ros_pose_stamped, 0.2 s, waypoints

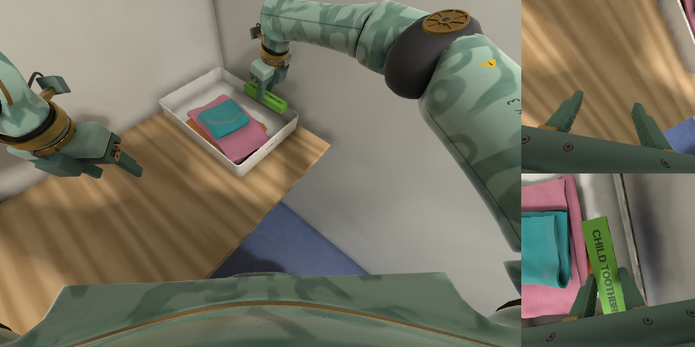R 669 -30 106, 15 14 -98, 71 -71 1, 31. L 359 277 170, 12 0 -99, 0 -100 0, 70. Base. Camera 164 -2 483, 50 -2 -87, -3 -100 0
right_pose: {position: {x: 0.6688, y: -0.0304, z: 0.1057}, orientation: {x: -0.919, y: -0.381, z: -0.099, w: 0.037}}
right_gripper: {position: 0.0308}
left_pose: {position: {x: 0.3593, y: 0.2767, z: 0.1701}, orientation: {x: 0.998, y: 0.002, z: 0.059, w: 0.000}}
left_gripper: {position: 0.0700}
base: {forward: 0.0000, left: 0.0000, turn_left: 0.000}

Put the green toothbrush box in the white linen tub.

right_pose: {position: {x: 0.6719, y: -0.0331, z: 0.0706}, orientation: {x: -0.917, y: -0.383, z: -0.100, w: 0.037}}
right_gripper: {position: 0.0261}
left_pose: {position: {x: 0.3593, y: 0.2767, z: 0.1700}, orientation: {x: 0.998, y: 0.002, z: 0.059, w: 0.000}}
base: {forward: 0.0000, left: 0.0000, turn_left: -0.001}
